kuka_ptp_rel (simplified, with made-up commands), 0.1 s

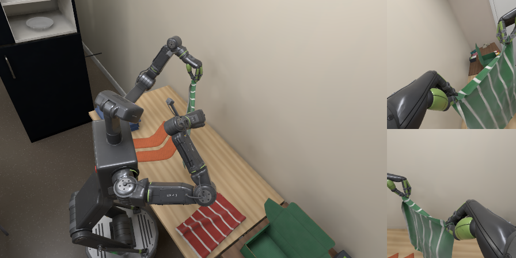R joints 99 24 -43 122 64 -97 95, 393 19 1361, 25 62 -74, 95 1 32, 0, tips 15 41 124, 22 51 126, 5 49 126, -13 47 122, -28 48 109. L joints 93 50 -28 79 97 -99 -5, 488 290 1365, 16 -32 -94, -71 63 -33, 0, tips 14 -40 125, 22 -50 125, 4 -49 126, -13 -47 122, -28 -49 109. Torso joints 469. Base. Camera -4 -795 2217, 31 62 -72, 94 -31 14

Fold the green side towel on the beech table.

; hold
